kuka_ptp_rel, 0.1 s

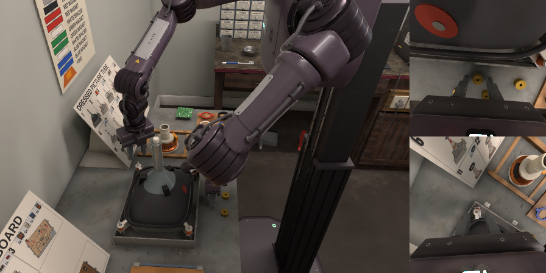R joints 78 0 -124 60 -58 -1 31, 514 -43 124, 7 -11 -99, -83 -56 0, 34. L joints 47 24 -110 91 -49 -38 145, 261 68 21, -1 -1 -100, -7 -100 1, 40. Torso joints 882. Base. Camera 322 775 834, -3 -79 -61, -100 3 2

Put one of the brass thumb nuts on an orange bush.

L: PTP_REL {A1 -0.06, A2 -0.16, A3 0.04, A4 -0.30, A5 0.07, A6 0.09, A7 -0.13}
